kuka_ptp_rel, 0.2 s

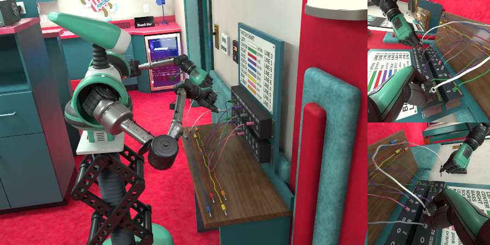R joints 53 37 -53 126 36 -69 -23, 486 -23 1075, 70 -15 -70, 20 98 -1, 1, tips 15 36 124, 16 59 126, 7 45 63, -10 43 56, -22 42 51. L joints 45 70 -37 121 81 -48 -59, 510 201 1086, 69 6 -72, -8 100 0, 1, tips 14 -34 125, 20 -56 127, 6 -45 63, -10 -43 56, -22 -42 51. Torso joints 318. Base. Camera 217 -1347 1638, 8 91 -41, 99 -13 -8

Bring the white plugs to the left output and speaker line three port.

R: PTP_REL {A1 3.38, A2 -7.37, A3 -2.66, A4 -6.98, A5 1.32, A6 1.45, A7 -3.87}
R: GRIP(0.0)
L: PTP_REL {A1 0.34, A2 -0.25, A3 0.27, A4 -0.68, A5 1.56, A6 -0.54, A7 -2.11}
L: GRIP(0.0)
L: SET_thumb({thumb_x -0.1, thumb_y 4.2, thumb_z 2.0})
L: SET_index({index_x -1.1, index_y -4.2, index_z 1.0})
